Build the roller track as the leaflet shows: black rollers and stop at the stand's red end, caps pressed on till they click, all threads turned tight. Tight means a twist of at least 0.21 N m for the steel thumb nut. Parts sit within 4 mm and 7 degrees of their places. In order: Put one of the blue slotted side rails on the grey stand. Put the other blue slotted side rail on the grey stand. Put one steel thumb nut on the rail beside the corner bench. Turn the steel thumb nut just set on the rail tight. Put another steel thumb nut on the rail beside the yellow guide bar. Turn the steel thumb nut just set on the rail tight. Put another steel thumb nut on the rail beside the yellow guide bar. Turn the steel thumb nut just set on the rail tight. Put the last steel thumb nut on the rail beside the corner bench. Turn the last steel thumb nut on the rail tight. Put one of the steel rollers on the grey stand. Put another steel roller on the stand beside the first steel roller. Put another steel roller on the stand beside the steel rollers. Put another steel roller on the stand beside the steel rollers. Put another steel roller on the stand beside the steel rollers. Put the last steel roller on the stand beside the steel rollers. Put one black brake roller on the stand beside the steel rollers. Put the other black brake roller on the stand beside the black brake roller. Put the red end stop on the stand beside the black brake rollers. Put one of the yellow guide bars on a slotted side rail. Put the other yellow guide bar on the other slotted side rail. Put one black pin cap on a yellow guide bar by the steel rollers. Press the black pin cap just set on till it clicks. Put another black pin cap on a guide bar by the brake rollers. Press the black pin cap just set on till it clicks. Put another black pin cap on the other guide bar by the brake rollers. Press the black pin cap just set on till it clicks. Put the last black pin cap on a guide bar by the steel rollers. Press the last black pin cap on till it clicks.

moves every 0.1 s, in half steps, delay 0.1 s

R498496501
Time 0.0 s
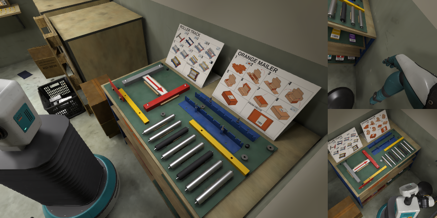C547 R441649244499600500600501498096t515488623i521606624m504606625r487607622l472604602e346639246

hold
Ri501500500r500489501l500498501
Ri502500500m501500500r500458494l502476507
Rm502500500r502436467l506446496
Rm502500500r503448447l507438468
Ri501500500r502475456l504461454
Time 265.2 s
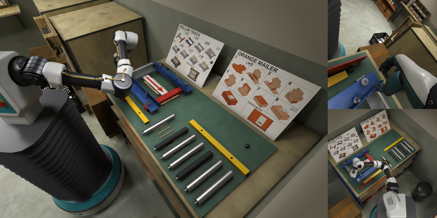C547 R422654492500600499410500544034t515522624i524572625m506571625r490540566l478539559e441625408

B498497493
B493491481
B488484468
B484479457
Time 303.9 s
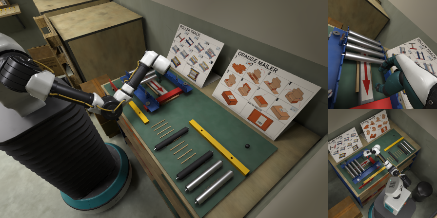C547 R485656459498598518496482598034t515522624i524571626m506571626r490540566l478539559e428638383

R540496421496554500500
R539496419496552500500
R538496420496552502500
R537496419496552502500
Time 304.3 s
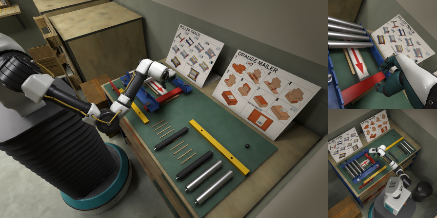C547 R495655442505599514534485593034t515522624i524571626m506571626r490540566l478539559e428640366

R536494417496552502500
R535494415496552502500
R536496412496554502500
R535496410496554502500
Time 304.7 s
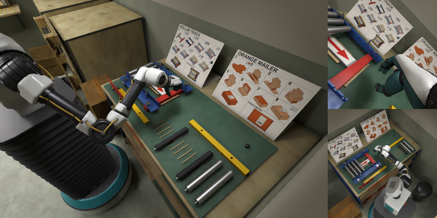C547 R503655423508599509567488573034t515522624i524571626m506571626r490540566l478539559e428637351

R534494409497552504500
R532494409497552504500
R533496405497554504500
R532496403499554503500
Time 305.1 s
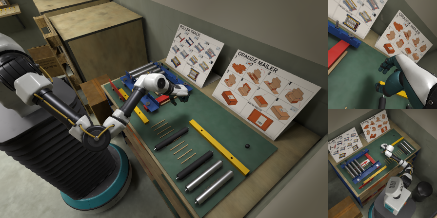C547 R511654403508600504590491542034t515522624i524571626m506571626r490540566l478539559e429629337

R532494403499552503500
R530494400499552503500
R528496400499552503500
R527494399500554504500
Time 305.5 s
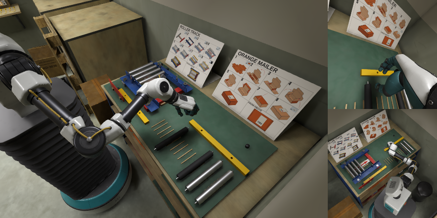C547 R519654382507600501600493504034t515522624i524571626m506571626r490540566l478539559e430618326

R525494399500552504500
R525494398499550503500
R522494397499550503500
R522494397502550504500
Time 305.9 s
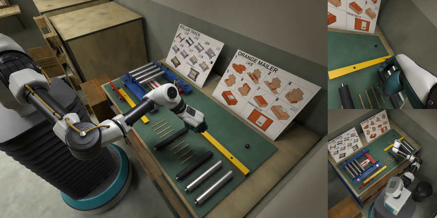C547 R525654360504600498594496465034t515522624i524571626m506571626r490540566l478539559e433606321

R520494398502548504500
R519494396501548502500
R516494397501546502500
R512496408501540502500
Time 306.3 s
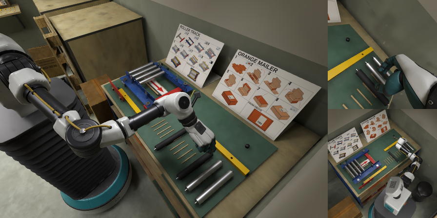C547 R530653337501600499575498434034t515522624i524571626m506571626r490540566l478539559e434605322

R510496427501532502500
R504498461500518500500
R497496488
R494496501497500499500
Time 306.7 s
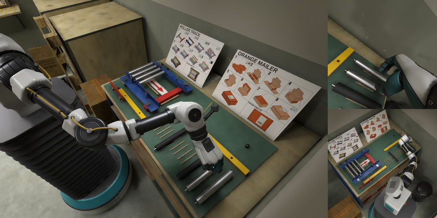C547 R533653321500600501557501418034t515522624i524571626m506571626r490540566l478539559e437609329

hold
R496496502
hold
hold
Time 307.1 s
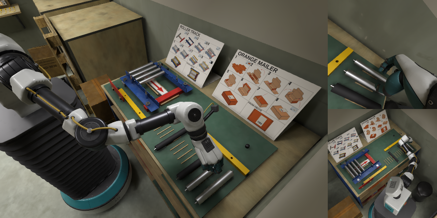C547 R533653321500600500557500418034t515522624i524571626m506571626r490540566l478539559e437609329

R494526501
R492556502
R492576502
R494580501500502500500
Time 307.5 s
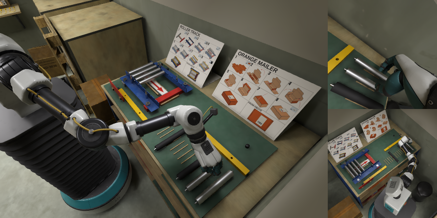C547 R532660321500600500557500418034t515522624i524571626m506571626r490540566l478539559e436613330

R495578503
R495570503
R494552501
R496532500t500504501i500494500m500494500
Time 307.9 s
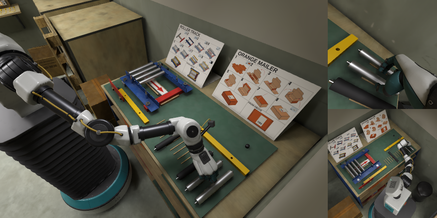C547 R532677322499600500557500418034t515522624i524571626m506571626r490540566l478539559e436622339

R496514500
R496504500t500504500i500493500m500494500
Rt500506500i499498500m500494500
Rt500502499m500494499
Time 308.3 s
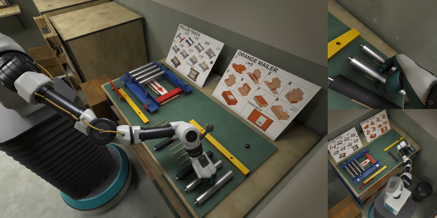C547 R532682321500600500557500418026t515525625i524566626m506566626r490540566l478539559e436624343

Rt501512497i499493498m500495498r500500499l501500499
Rt502524492i498487496m499490495r500500497l501500497
Rt503533487i498483494m499486493
Rt503532488r500500497
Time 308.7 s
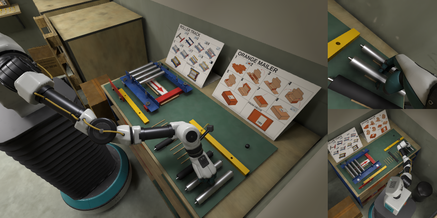C547 R532682321500600500557500418023t515526624i524564626m507564626r490540565l479539558e436624343

Rm499485493r500500497l501500498
R494492501l501501498
Rr500500497l500501498
Rr500501497l500500498
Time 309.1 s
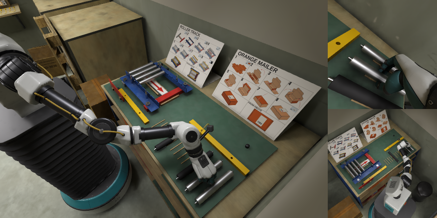C547 R532682321500600500557500418021t515527624i524564626m506564625r490540561l479540555e436624342

hold
Rr500501497l500501498
R496478502
R496450500
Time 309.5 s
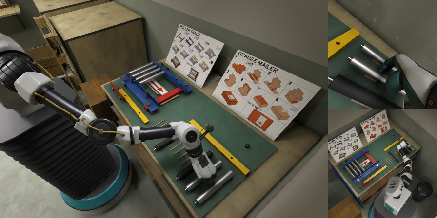C547 R532682321500600500557500418021t515527624i524564626m506564625r490541558l479540553e436624342

R494422501r500501499l500501498
R494402505
R490402527
R483424559504502503500r499502499
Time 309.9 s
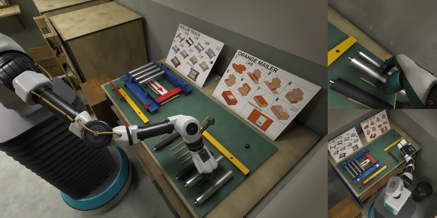C547 R532669322500600500556500417021t515527624i524564626m506564625r490541557l478542551e435618334

R478456585506504504500
R478476599506504504500
R478488603504502505500
R478490603504502503500
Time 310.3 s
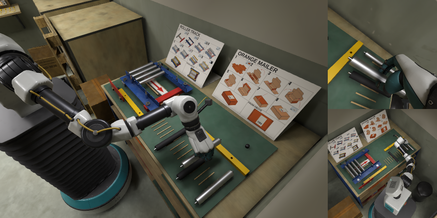C547 R528658338498600502555503416021t515527624i524564625m506564625r489543556l478542550e436618336

R478490603505502502500
R477490601506504504500
R475490602506504504500
R476490604505502502500
